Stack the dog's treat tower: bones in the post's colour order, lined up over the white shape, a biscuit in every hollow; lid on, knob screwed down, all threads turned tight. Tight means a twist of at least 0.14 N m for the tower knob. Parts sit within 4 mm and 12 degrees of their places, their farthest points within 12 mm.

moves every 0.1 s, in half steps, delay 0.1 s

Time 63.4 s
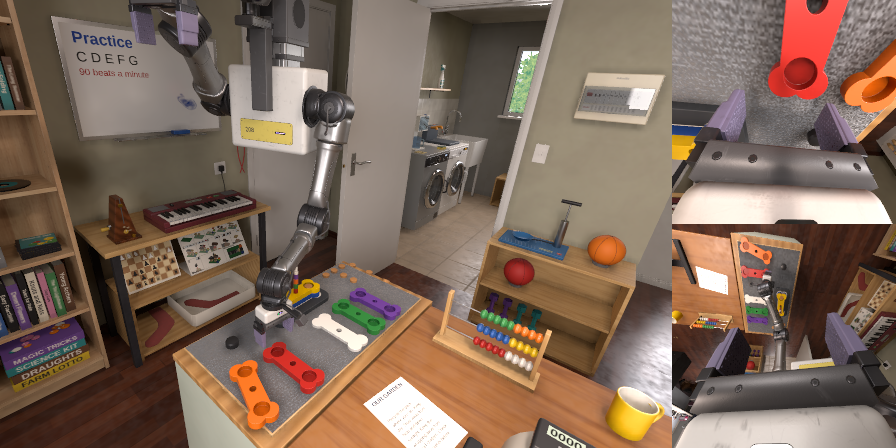C522 R419487429500600500407500538094e400474502 L464675446500600500434500425087e485611521

L504506478
hold
hold
hold
L502516501
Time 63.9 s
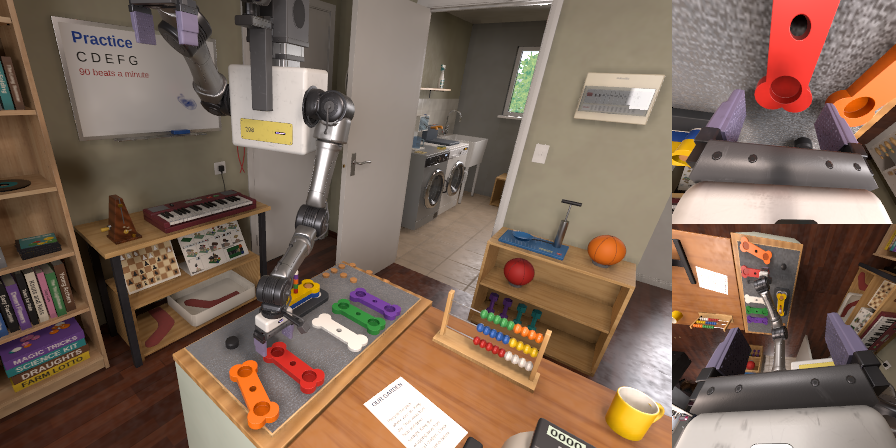C522 R419487429500600500407500538094e400474502 L465676442500600500436500423087e485610518

L502532501
L502538501
L500534500
L500526500
L500516500
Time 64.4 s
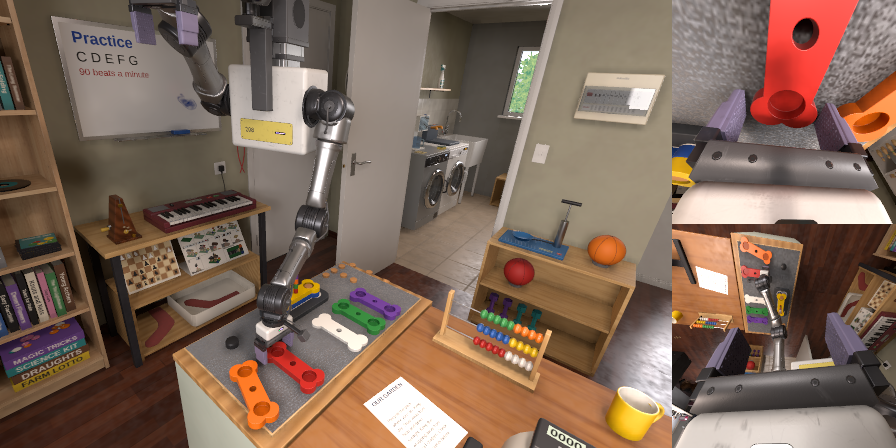C522 R419487429500600500407500538094e400474502 L465684442500600500436500423087e485610516

hold
L500502500
L500500500499500502477
hold
L500500500
